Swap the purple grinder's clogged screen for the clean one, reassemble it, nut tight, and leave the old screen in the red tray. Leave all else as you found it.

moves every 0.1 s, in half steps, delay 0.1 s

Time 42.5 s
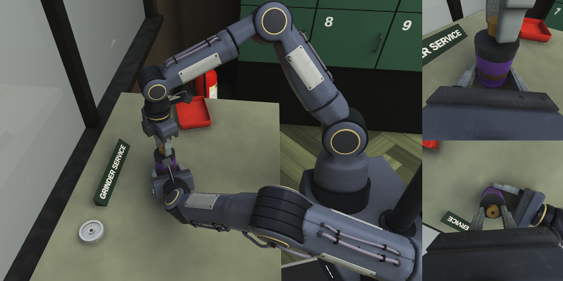C545 R462688423500600500541500409035e532604447 L461710424472542587595500531068e526637335

R501498497501616502500
R502498499501614502500
R501498497500614500500
R502498499500614500500
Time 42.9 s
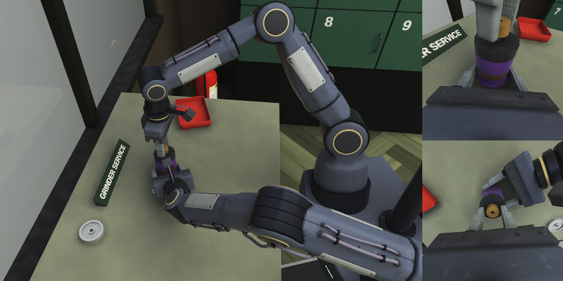C545 R461688423500600500460500408035e532602443 L461710424472542587595500531068e526637335

R504498498500612500500
R504498498501616502500
R502500499501614502500e499494487
R502500499500614500500
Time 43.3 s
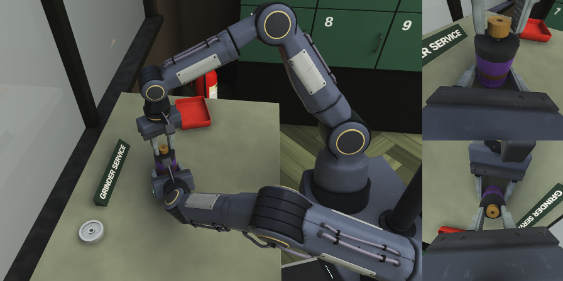C545 R461688423500600500406500466035e533600439 L461710424472542587595500531068e526637335

R504500498498616501500
R503498497501612502500
R502498499501614502500
R502498499500614500500
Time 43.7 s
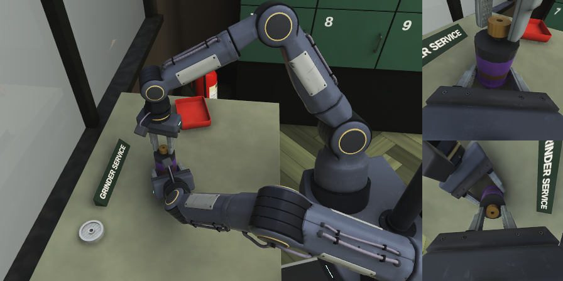C545 R461689423500600500411500546035e533598435 L461710424472542587595500531068e526637335

R502498499500616500500
R502498499500606500500
R502498499500568500500
hold
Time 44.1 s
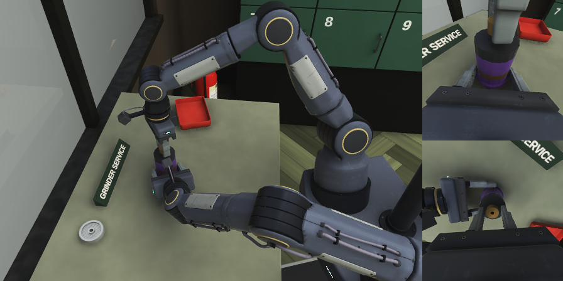C545 R461689423500600500463500593035e533597430 L461710424472542587595500531068e526637335

R503498497501504502500
R502498499501500502465
R502498499e499504507
hold
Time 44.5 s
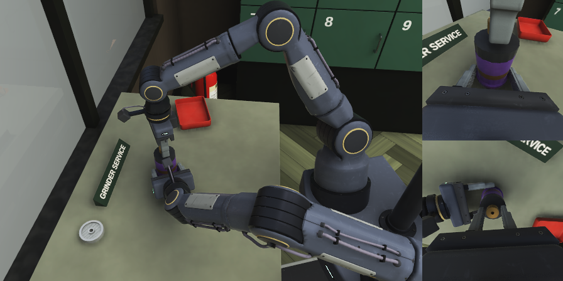C545 R461689423500600500465500594035e533597431 L461710424472542587595500531068e526637335

hold
hold
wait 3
R502498499500454500500
R502498499500408500500
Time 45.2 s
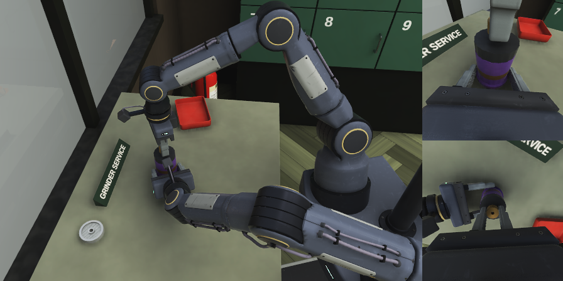C545 R461689423500600500462500593025e533598432 L461710425472542586595500531068e526637335

R502498499500386500500
R502498499500386500500
R502498499500384500500
R503498501502384499500
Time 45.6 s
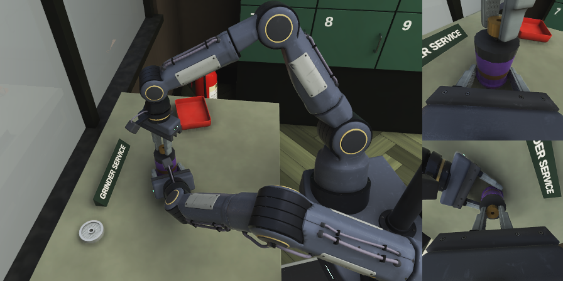C545 R461689423500600500407500537025e533599436 L461710425472542586595500531068e526637335

R503498501502384499500e496512526
R503498501500384500500
R502498499500386500500
R502498499502386499500
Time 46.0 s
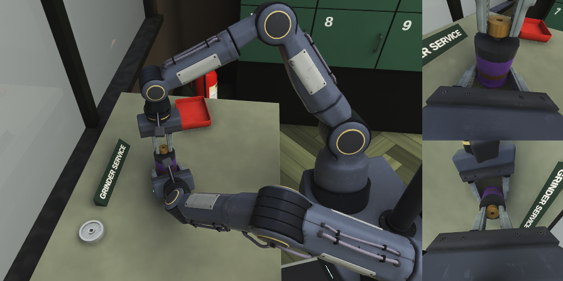C545 R462689423500600499410500457025e533601441 L461710425472542586595500531068e526637335

R502498499502384499500
R502498499500386500500
R500498500500386500500
R502498499500386500500e494516522
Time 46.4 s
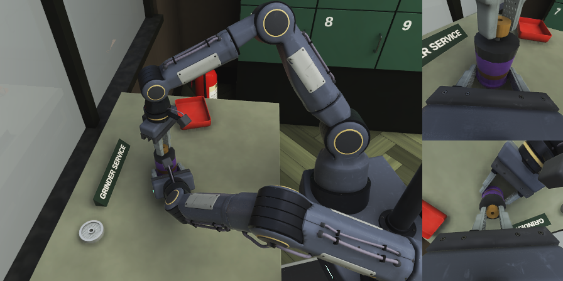C545 R462689423500600499471500404025e532603444 L461710425472542587595500531068e526637335

R502498499501386502500
R502498499501384502500
R502498499500384500500
R502498499500386500500
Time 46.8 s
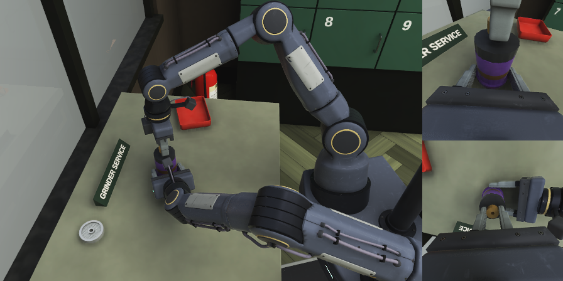C545 R462689423500600500550500413025e532605449 L461710425472542587595500531068e526637335

R502498499500384500500e494518522
R501496497501384502500
R501496497501384502500
R502496499500386500500
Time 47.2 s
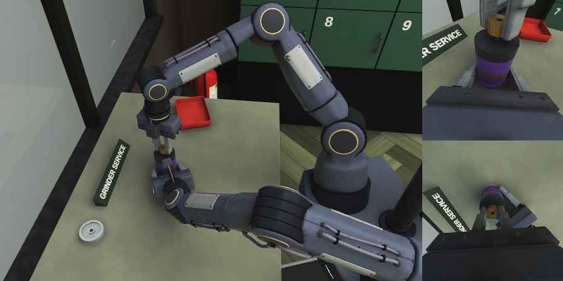C545 R461688423500600500598500479025e531608453 L461710425472542587595500531068e526637335

R502496499500386500500
R502496499500386500500e494522520
R502496499501386502500
R503496497500388500500
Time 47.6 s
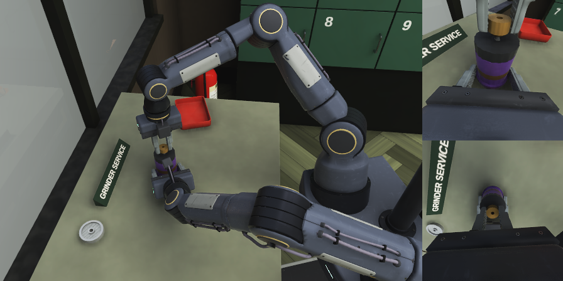C545 R461688423500600500582500558025e531612456 L461710425472542587595500531068e526637335

R504496498500386500500
R502496499500382500500
R502496499500384500500e491526519
R502496499500392500500
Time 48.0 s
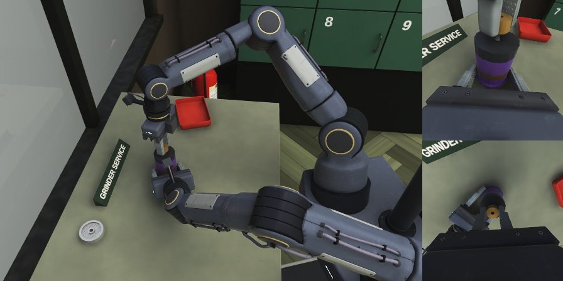C545 R461688423500600500513500599025e530616460 L461710425472542587595500531068e526637335

R504498498500432500500
R504498498
R501498497501496502500
hold
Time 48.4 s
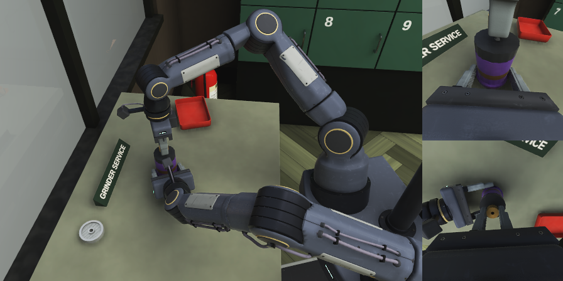C545 R462688423500600500473500596025e529617461 L461710425472542587595500531068e526637335

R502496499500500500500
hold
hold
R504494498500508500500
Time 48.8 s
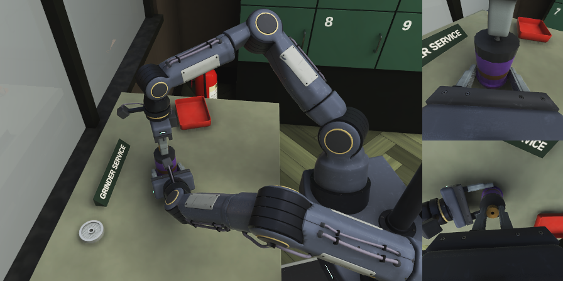C545 R461687423500600500472500596025e529617461 L461710425472542587595500531068e526637335

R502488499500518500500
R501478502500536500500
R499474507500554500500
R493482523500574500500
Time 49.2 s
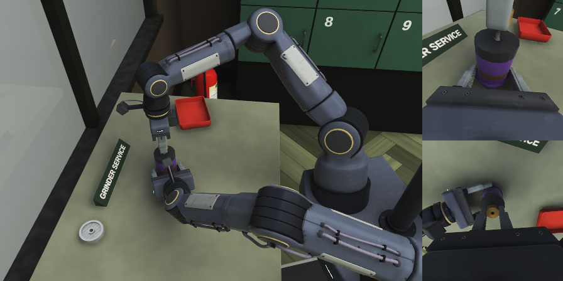C545 R461685424500600499491501600026e530615460 L461710425472542587595500531068e526637335

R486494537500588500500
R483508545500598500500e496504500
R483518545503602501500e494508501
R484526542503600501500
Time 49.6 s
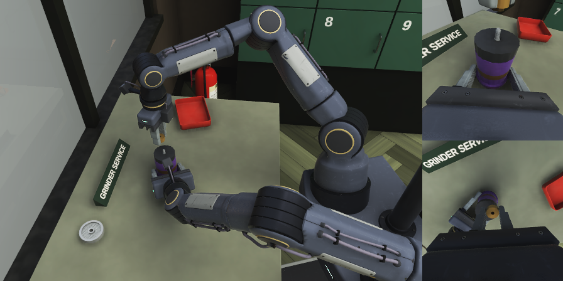C545 R458685432500600499553500585025e530615459 L461710425472542587595500531068e526637335

R483528540501600502500
R485530540500602500500
R487532539500600500500
R488536536501602502500
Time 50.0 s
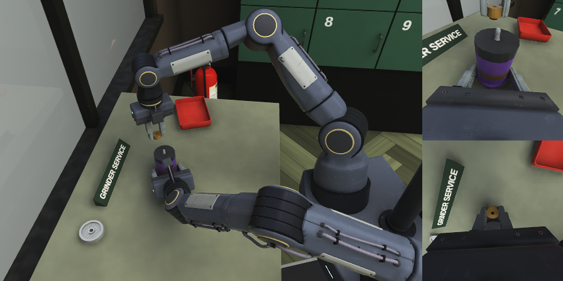C545 R454691441500600500596500528025e528616458 L461710425472542587595500531068e526637335

R489538533501602502500
R488540532500602500500e482522499
R488542527500602500500e480524500
R492546521500598500500
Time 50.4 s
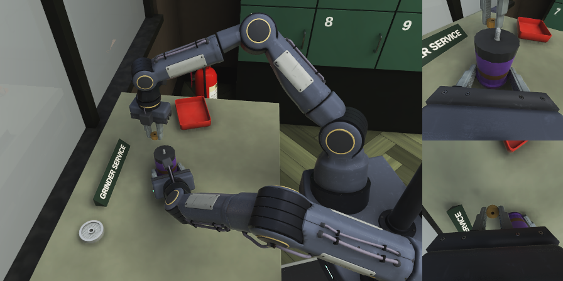C545 R451700448500600500590500457025e525619458 L461710425472542587595500531068e526637335

R496544515501592502500
R500538509501576502500
R501528502500560500500
R502520499500542500500
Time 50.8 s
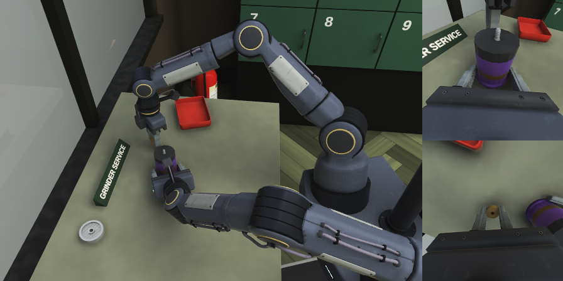C545 R450709451500600500549500413025e523621457 L461710425472542587595500531068e526637335

R501512497500526500500
R504504498500512500500
R504500498500504500500
hold
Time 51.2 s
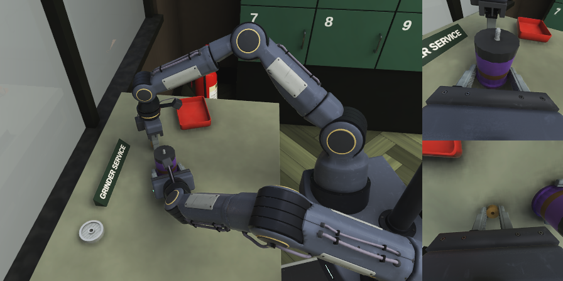C545 R450711451500600500533500406025e522622456 L461710425472542587595500531068e526637335

hold
R502500499500500500517
hold
hold
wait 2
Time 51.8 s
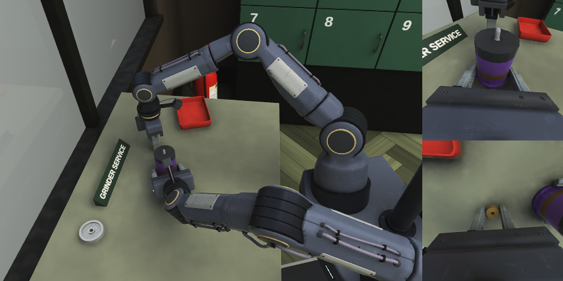C545 R450712451500600500533500406042e522622456 L461710425472542587595500531068e526637335

hold
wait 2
R502484499
R504472498500504500500
R505464496501522497500
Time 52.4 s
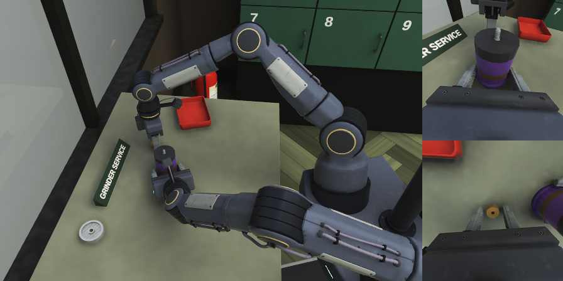C545 R450709451500600500532500405042e523621456 L461710425472542587595500531068e526637335

R509464490501546493500
R512462482502570490500
R517460475501588487535e496490480
R519460470498594486500
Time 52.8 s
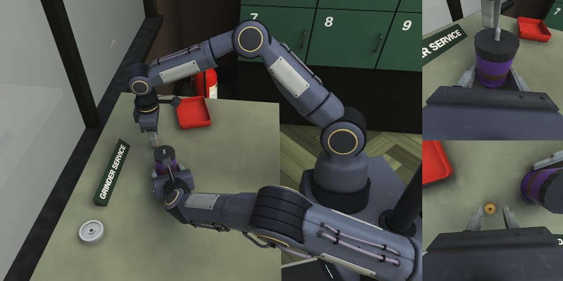C545 R452702448507600499486500401042e522617452 L461710425472542587595500531068e526637335

R520460465494598485500
R520460461492602486500
R520462461491602489500
R519464459489600490500
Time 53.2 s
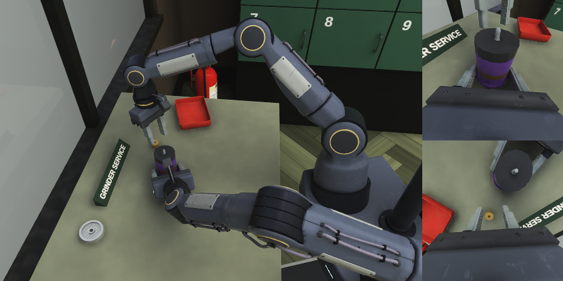C545 R455694440512598486425500434042e524613449 L461710425472542587595500531068e526637335

R518466457486602493500
R517470455485602496500
R517474455484600498500
R517480453483600501500e556454499
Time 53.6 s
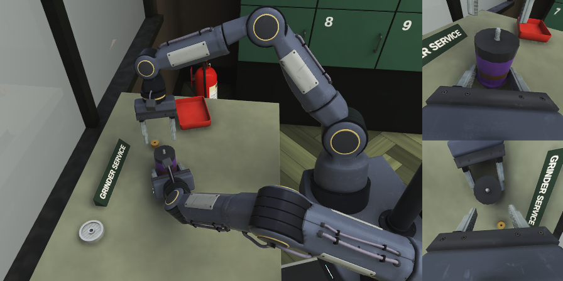C545 R459688431499596471400500501077e533604448 L461710425472542587595500531068e526637335

R515490454485602505500
R511506460485602506500
R508522468486600508500
R503532483489588509500
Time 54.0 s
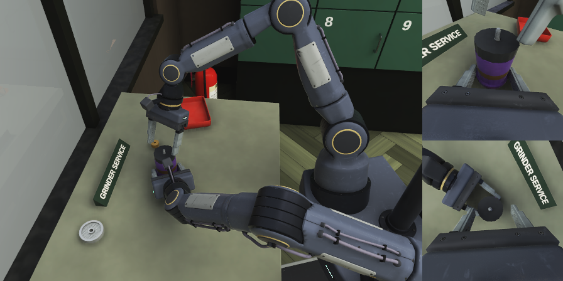C545 R461689423473592471427500568077e544595445 L461710425472542587595500531068e526637335

R499532494493576510500
R497532499497554508500
R500530500498530505500
R501530502499514503500
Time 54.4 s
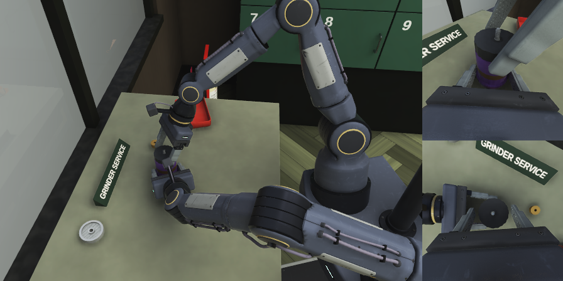C545 R460696423459589482460500592077e544593440 L461710425472542587595500531068e526637335

R503522501500504500460
R502512499500500500460
R501502497500500500460
hold
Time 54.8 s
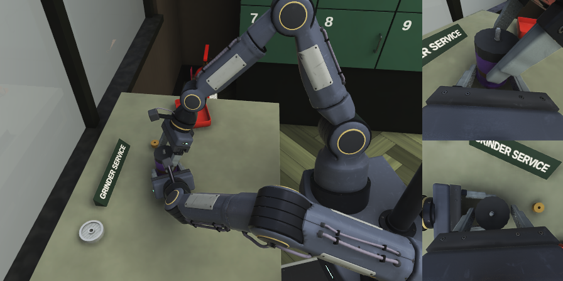C545 R460700423458589482462500592071e542594440 L461710425472542587595500531068e526637335

R504498498500498500460
R504498498500498500490
R502498499500500500490
R502498499500500500490
hold
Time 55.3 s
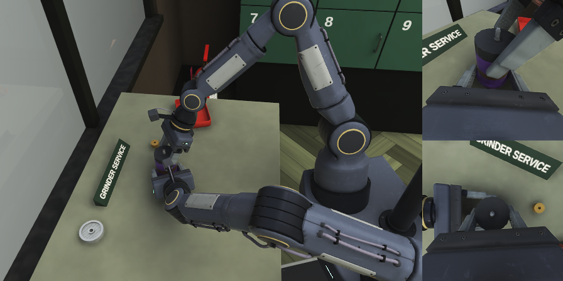C545 R460700423458589482461500592061e542594440 L461710425472542587595500531068e526637335

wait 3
R502488499
R502474499
R502454499
R504442498
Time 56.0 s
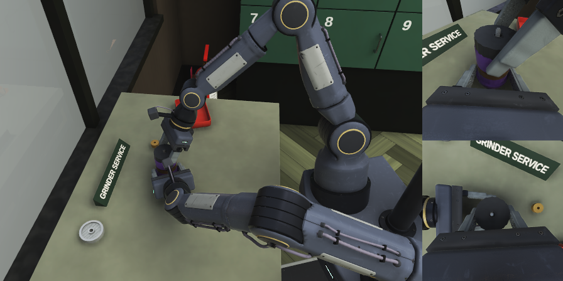C545 R460696423458589482461500592061e545593440 L461710425472542587595500531068e526637335

R503436497
R505438502
R518448521501504502500
R534466542501508502500
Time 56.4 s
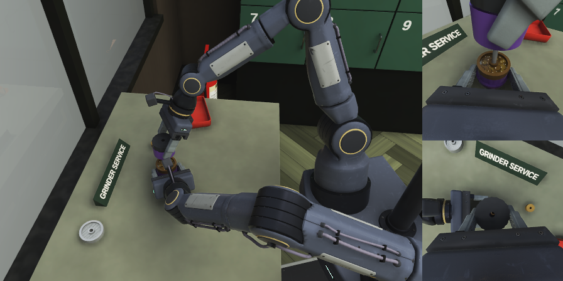C545 R461684423458589482461500592061e553589440 L461710425472542587595500531068e526637335

R549496561500510500500
R555524570500510500500
R553550566500510500500
R547570558500510500500
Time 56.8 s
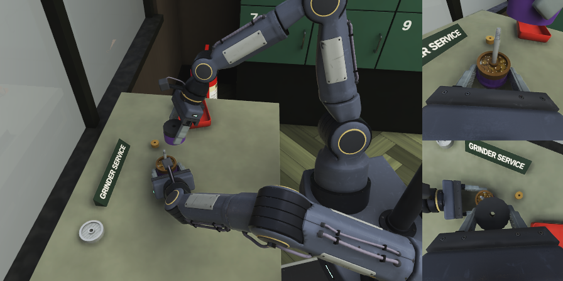C545 R471685436456589485468500595061e560588443 L461710425472542587595500531068e526637335

R533584540502510499500
R522588525502510499500
R512572512500508500500
R508554508500506500500
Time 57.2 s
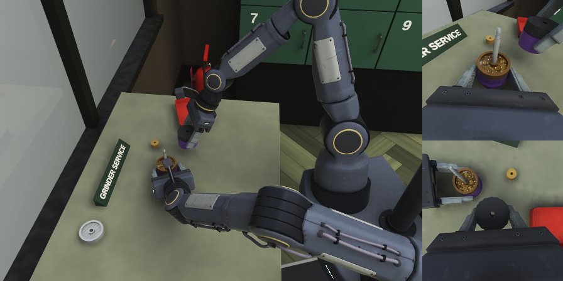C545 R476703444456589489475500597061e553592446 L461710425472542587595500531068e526637335

R503532501
R503520497
R504510498
R502502499
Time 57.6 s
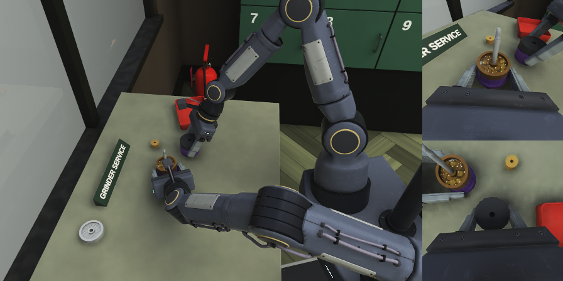C545 R477710445456589490477500597061e549594448 L461710425472542587595500531068e526637335

R502500499
hold
R502500499500500500516
hold
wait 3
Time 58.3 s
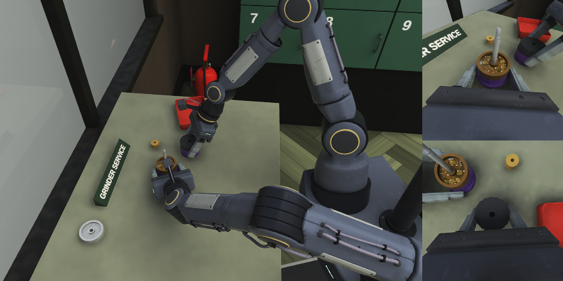C545 R477710445456589489476500597064e549594448 L461710425472542587595500531068e526638335

hold
hold
hold
R502488499
R502474499
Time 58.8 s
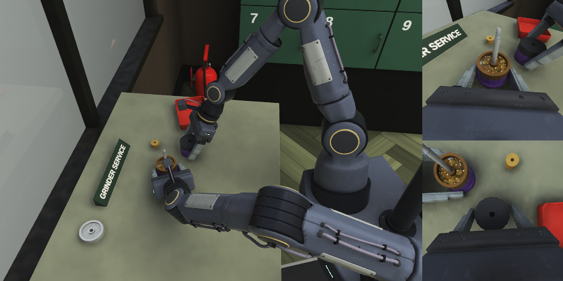C545 R477709445456589489476500597077e549594448 L461710425472542587595500531068e526637335

R501456497e529484492
R499444492
R485438476501494502500
R468446453499488503500
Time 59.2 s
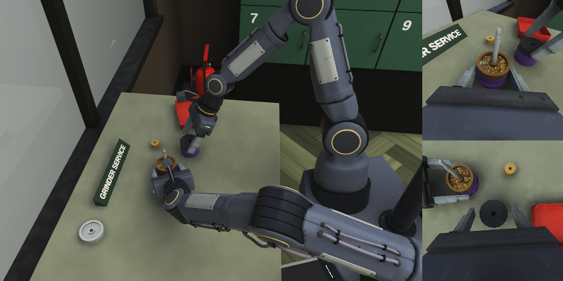C545 R475699443456589489475500597077e556590445 L461710425472542587595500531068e526638335

R453466433499486503500
R444486422499486503500
R445506421501486502500
R453518433501486502500
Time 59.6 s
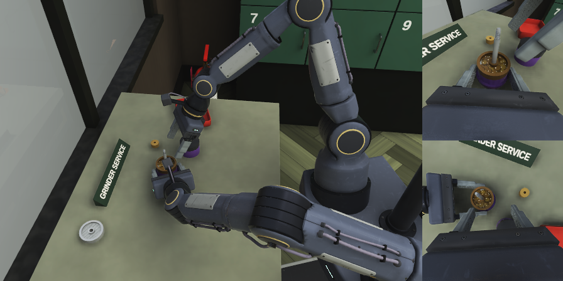C545 R464696428456588484465500594077e549591441 L461710425472542587595500531068e526637335

R472528458
R489534481498496501500
R500530496
R502520499
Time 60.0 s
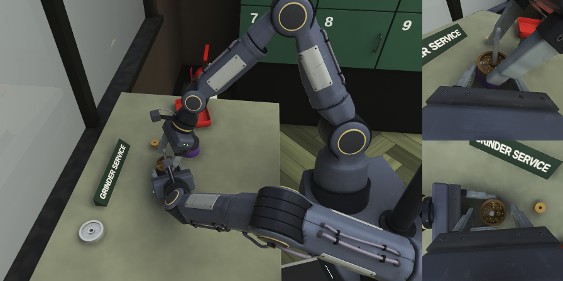C545 R460702423457588482461500592077e541595440 L461710425472542587595500531068e526637335

R504510498
hold
hold
R502498499500500500460
R502498499500500500460
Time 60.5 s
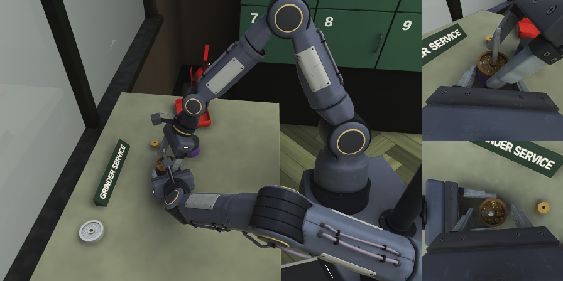C545 R460704423456588482461500592077e540595440 L461710425472542587595500531068e526637335

R502498499500500500460
R501498497501500502460
R501498497501500502490
R501498497500500500490
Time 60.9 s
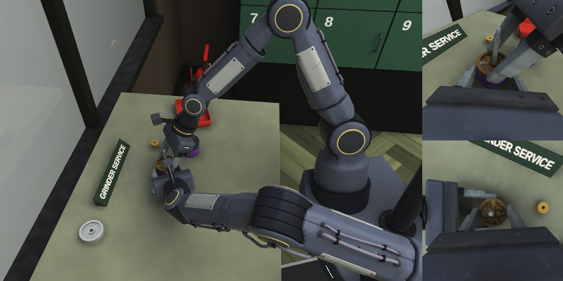C545 R460704423456588482461500592061e540595440 L461710425472542587595500531068e526637335

R502498499500500500490
hold
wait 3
R502488499 L502508499
R502478499 L502510499
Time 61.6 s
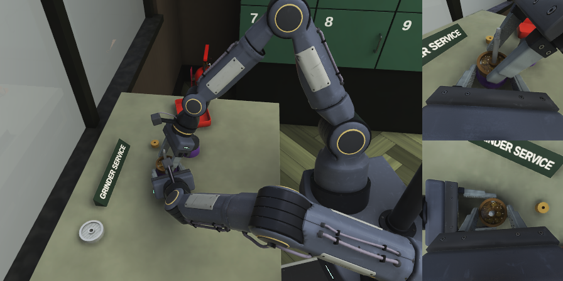C545 R460704423456588482461500592061e541595440 L461710425472542587595500530068e526638335

R501466497
R501460497
R502456499 L503512497
R502456499
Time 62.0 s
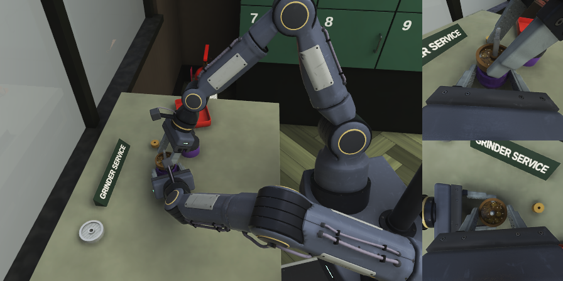C545 R460697423456588482461500592061e545592439 L461710425472541587595500531068e526638335

R502458499
R502458499
R502458499
R502458499 L503510497
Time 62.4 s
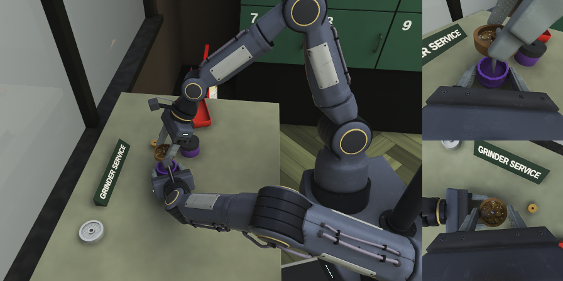C545 R460689423456588482461500592061e550590439 L461710425472542587595500531068e526638335

R502466499 L503508497
R502472499 L503504497
R504484498
hold
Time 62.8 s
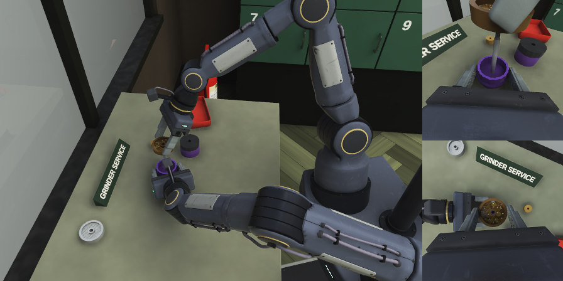C545 R460682423456588482461500592061e553589438 L461710425472542587595500531068e526638335

hold
hold
R504488505500504500500
R507480516500508500500
R513482544500514500500
